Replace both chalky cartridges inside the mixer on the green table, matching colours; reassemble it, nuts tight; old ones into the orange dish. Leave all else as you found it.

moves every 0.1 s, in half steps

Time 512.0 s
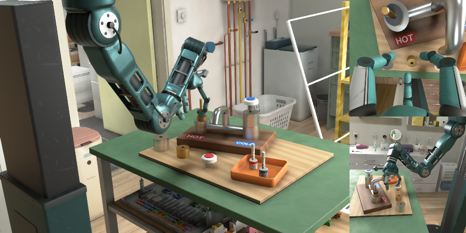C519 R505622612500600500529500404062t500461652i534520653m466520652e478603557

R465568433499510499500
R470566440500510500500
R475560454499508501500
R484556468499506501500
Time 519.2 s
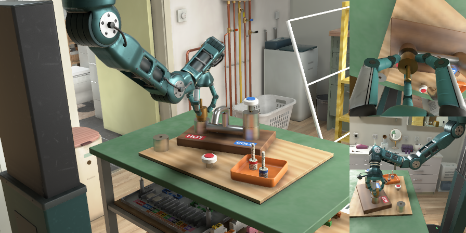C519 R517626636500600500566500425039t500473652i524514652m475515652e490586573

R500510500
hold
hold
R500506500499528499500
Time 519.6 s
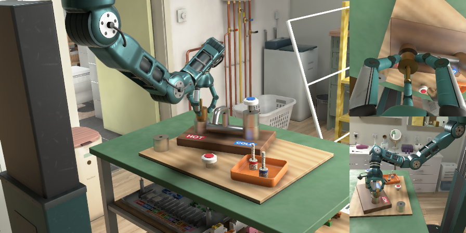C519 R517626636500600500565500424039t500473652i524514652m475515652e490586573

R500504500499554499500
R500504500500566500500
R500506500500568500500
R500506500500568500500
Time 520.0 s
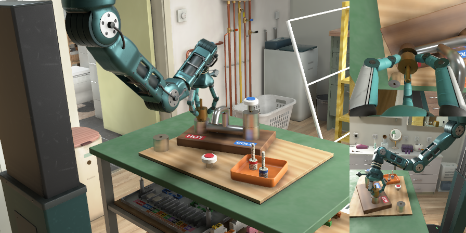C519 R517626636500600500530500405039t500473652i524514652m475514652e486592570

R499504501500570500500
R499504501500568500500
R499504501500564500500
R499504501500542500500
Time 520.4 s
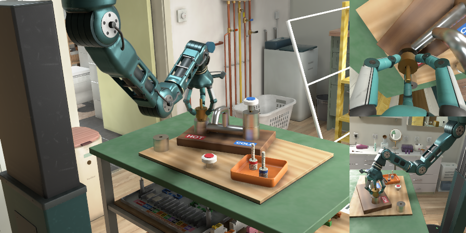C519 R517626636500600500478500402039t500473652i524514652m475514652e481595569

Ri483492493m516491493
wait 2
R499502501t500506498i491496497m508496497
R500500500t500501500i499500500m500500501
Rt500499500i501500500m499500500
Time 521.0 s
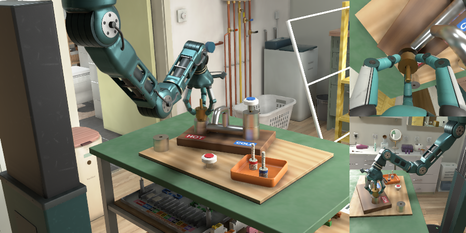C519 R517626636500600500475500403041t500472652i525514652m474515652e480596568

R500500500t500498500i501501500m499501500
Rt500498500i501501500m499501500
R500500500500498500500t500497500i502501500m498501500
R500500500500494500500t500492500i508505500m493504500
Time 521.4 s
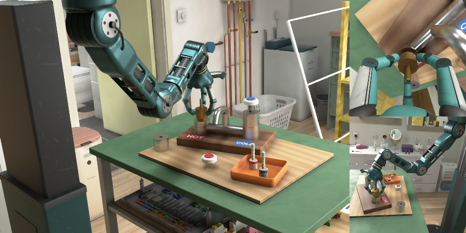C519 R517626636500600500476500403047t500469652i527516653m472516652e480596568

R500500500500494500500t500486500i512507500m488507500
R499500501499494501500t500483500i515509500m485509500
R497500503500492500500t500482500i516509500m484509500
R496498504500492500500t500482500i516509500m484510500
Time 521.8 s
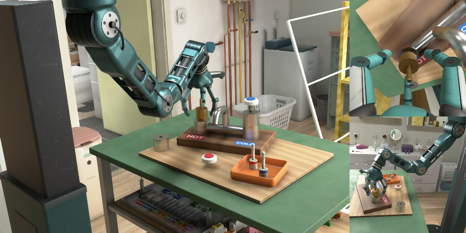C519 R517626637500600500481500402088t500447652i545526653m455526653e481595569

R494498503500492500500t500482500i516509499m484509500
R494500503500492500500t500486500i512507499m488507500
R494500503500492500500
R493500504500492500500t500497500
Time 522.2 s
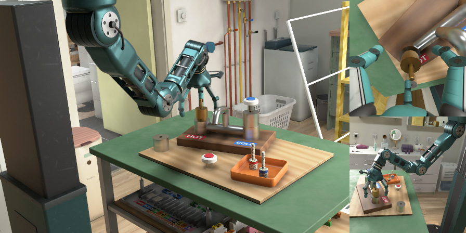C519 R516626637500600500487500401120t500431652i559534652m441534653e480595569

R494500506500492500500
R494500503500492500500
R494500503500494500500
R494500503500494500500
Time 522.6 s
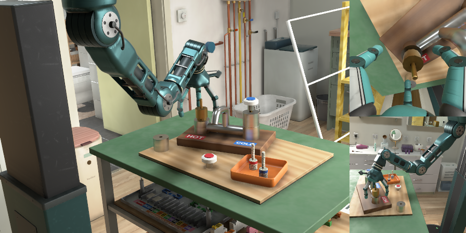C519 R515626638500600500492500400121t500431652i559534652m440534653e480595570

R494500503500492500500
R494500503500492500500
R493500501500492500500
R493500501500492500500
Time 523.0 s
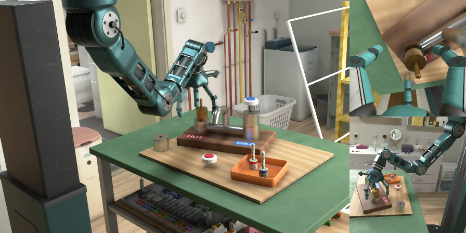C519 R513626639501600500498500400121t500431652i559534652m440534653e480594570

R493500501500492500500
R494500503500494500500
R494500503500496500500
R494500503
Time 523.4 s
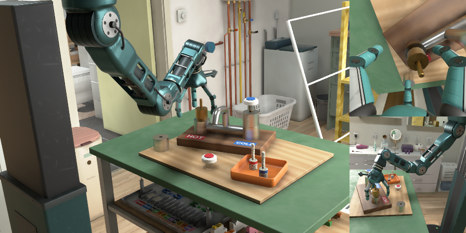C519 R512626639501600500502500400121t500431652i559534652m440534653e480594570

R494500503
hold
hold
hold
R469500500
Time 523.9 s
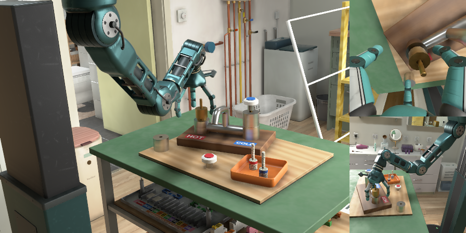C519 R511626640501600500502500400121t500431652i559534652m440534653e480594570

R442500502
R439500499
R453500496
R463498500501498501500i491495503
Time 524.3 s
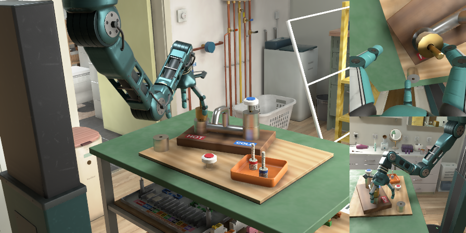C519 R501626639501600500502500400127t500431652i568539650m440534653e474598569

R469498509i489494503
R475500517i488493503
R480500523i489494502
R490500527i492495502
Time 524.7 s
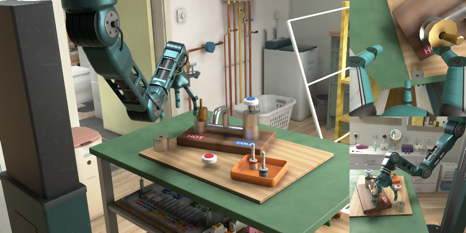C519 R496626641500600500502500400120t500431652i558533653m440534653e471598569

R499500530
R509500528i499500500
R514500525i502501500
R523500525i505503499
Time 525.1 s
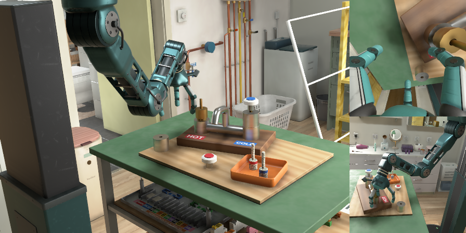C519 R496626646500600500502500400115t500431652i552530654m440534653e472595573

R529502522i507504499
R534502517i509505498
R538502509i511506498
R538502498i512507497
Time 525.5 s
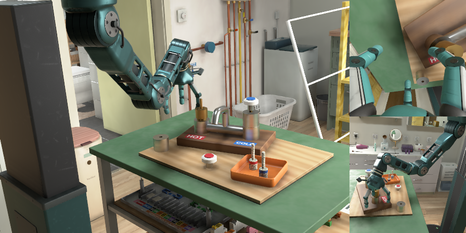C519 R501626651500600500503500400116t500431652i552530654m440534653e476591577

R535502490i513508497
R527502481i513507497
R520500477i510506498
R510502473
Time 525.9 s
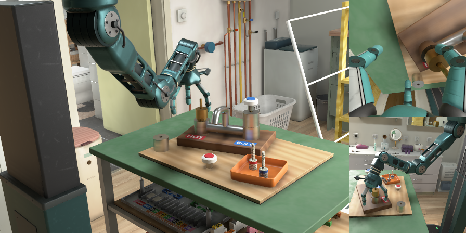C519 R507626648500600500503500400126t500431652i565538651m440534653e478591576

R504500473i502501500
R495500473i496497501
R488502475i493496502
R480502475i493496502
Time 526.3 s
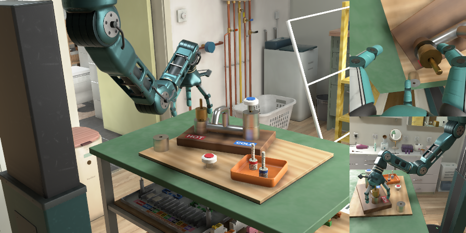C519 R507626643501600501503500400127t500431652i567539651m440534653e478594572

R473500476i491495502
R466500483i490494502
R462500491i488493502
R462500502i486492502
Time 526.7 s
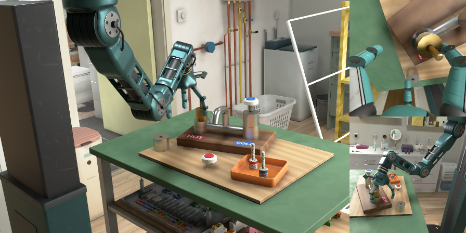C519 R502627638501600500502500400127t500431652i567539651m440534653e474598568

R465500510i486492503
R473500519i487492502
R482502524i490494502
R490502527i496498501
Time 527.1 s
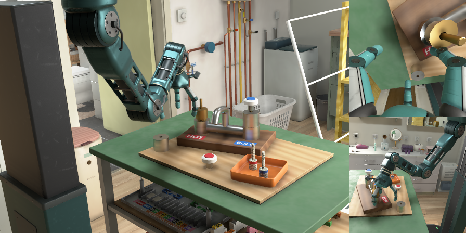C519 R496627641500600500502500400116t500431652i553531653m440534653e471598569

R497500525i503502500
R506498525i507504499
R513500527i508505499
R524500527i509505498
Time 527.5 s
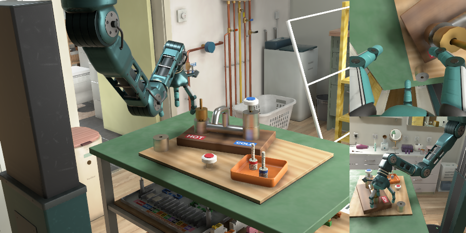C519 R496627646500600500502500400116t500431652i553530654m440534653e472595573

R531502522i511506498
R537502517i512507497
R541504507i514508497
R541502495i514508497
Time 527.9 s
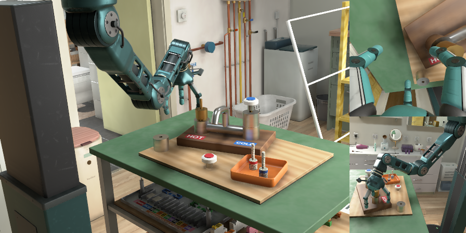C519 R500627651500600500503500400117t500431652i554531653m440534653e476591577

R535502487i514508497
R527502481i512507497
R517500477
R508500477i499500500
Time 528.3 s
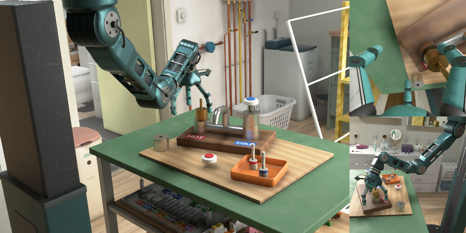C519 R507627648500600500503500400128t500431652i568539650m440534653e478591575

R504500476i493496502
R497502475i492495502
R493502473i493496502
R504500473i493496502
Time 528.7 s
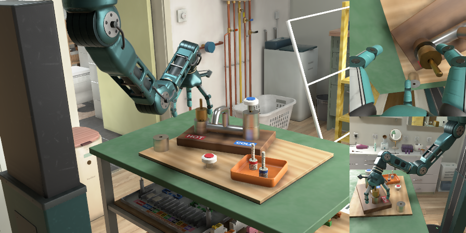C519 R508627644501600500503500400126t500431652i565538651m440534653e478594572

R518500476i492496502
R518498487i494496501
R510500496i499499500
Ri501501500
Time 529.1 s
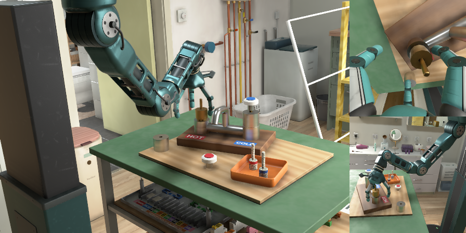C519 R510627640500600500503500400120t500431652i558533653m440534653e479595570

hold
R496500501
R473498502
R450498499
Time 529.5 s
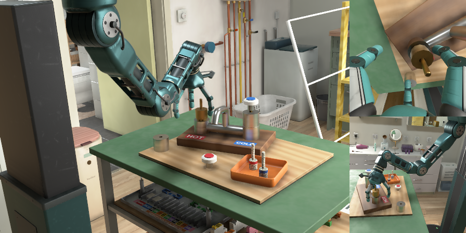C519 R508627640500600500503500400121t500431652i559534653m440534653e478595570

R449500495
R458502495i495497500
R463500500i491495501
R466500506i489494502
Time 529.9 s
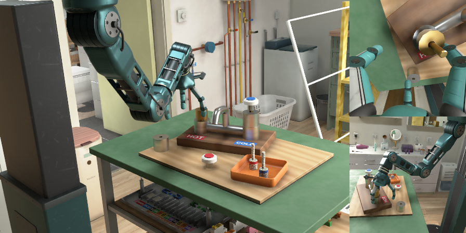C519 R500627638500600500502500400127t500431652i567539650m440534653e473598568

R472500514i488493502
R480500523i489493502
R488500527i491495502
R496500530500498500500i495497501
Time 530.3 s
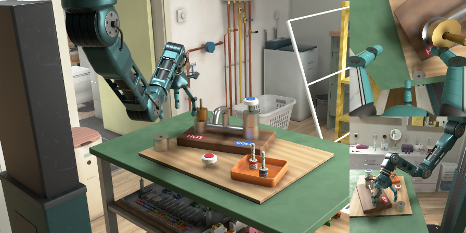C519 R495627642500600500502500400118t500431652i555532653m440534653e471598570

R506500528i499499501
R514500528i502501500
R521502527i504503500
R529502522i507504499
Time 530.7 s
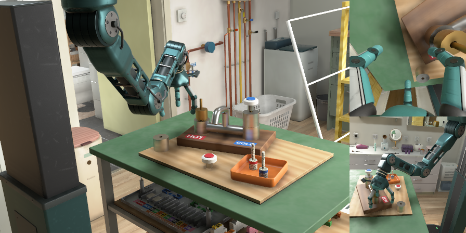C519 R497627648500600500502500400115t500431652i551529654m440534653e473594574

R534502517i509505499
R537502511i511506498
R537504500i513507498
R535504493i514508497
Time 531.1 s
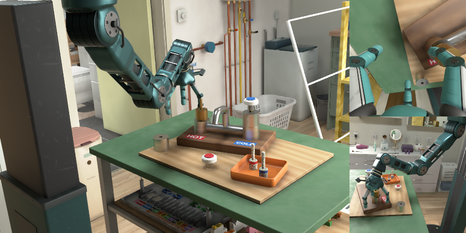C519 R503627651501600500503500400116t500431652i553531654m440534653e476591577

R530502484i514508497
R522500480i511506497
R512500476
R505500474i499499500
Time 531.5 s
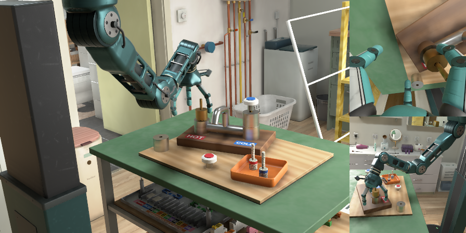C519 R508627648500600500503500400127t500431652i567539651m440534653e478591575

R500500475i494497502
R493502473i493496502
R483502475i493496502
R476500476i493496502
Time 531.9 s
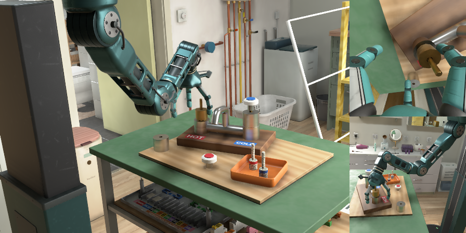C519 R507627642501600500503500400126t500431652i566538651m440534653e477595571

R467500479i491495502
R466500483i489494502
R483500480i488493502
R505500474i487492502
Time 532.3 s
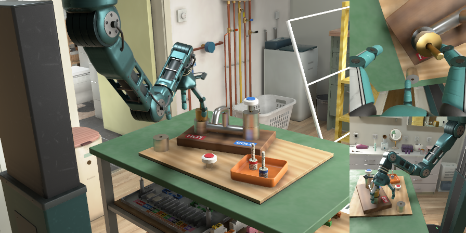C519 R502627637501600500502500400124t500431652i562536652m440534653e474599568

R525500486i490494501
R537500505i499499500
R537500522i505503500
R529500528
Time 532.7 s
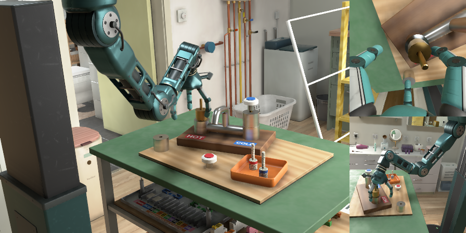C519 R508627637500600500503500400118t500431652i556532653m440534653e478597568

R516500518
Ri502501499
R500498500
hold
